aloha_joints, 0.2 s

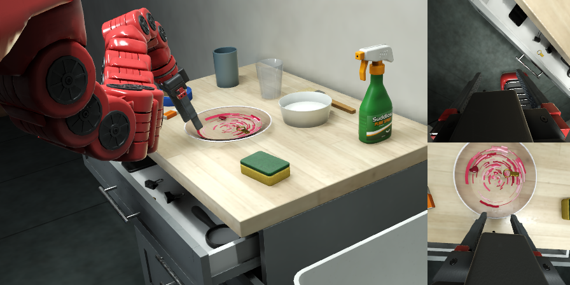R joints 24 23 -27 10 -38 -36 56, 728 -138 203, 24 -26 -94, -71 -71 2, 55. L joints 44 33 -27 4 8 -37 12, 683 203 266, 0 0 -100, 0 -100 0, 80. Torso joints 670. Camera -449 -574 730, 86 28 -43, 27 -96 -10
[0.765, 0.577, -0.465, 0.063, 0.136, -0.638, 0.206, 1.00, 0.419, 0.404, -0.465, 0.178, -0.669, -0.625, 0.979, 0.69, 0.670]

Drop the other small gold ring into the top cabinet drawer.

[0.764, 0.577, -0.464, 0.063, 0.136, -0.638, 0.205, 1.00, 0.430, 0.423, -0.403, 0.151, -0.634, -0.573, 0.942, 0.69, 0.670]
